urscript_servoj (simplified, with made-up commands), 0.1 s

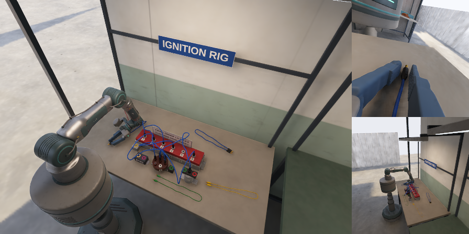R joints 22 85 76 27 85 4, 417 -30 21, -58 72 -37, 75 65 9, 22. Torso joints 330. Base. Camera -422 -559 1179, 70 4 -71, 7 -100 2
servoj([0.3755, 1.4753, 1.3311, 0.4790, 1.4860, 0.0676])
rq_move(192)
set_torso([0.330])
set_base([0.000, 0.000, 0.0000])

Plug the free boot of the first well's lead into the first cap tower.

servoj([0.3771, 1.4823, 1.3239, 0.4787, 1.4831, 0.0672])
set_base([0.000, 0.000, 0.0001])
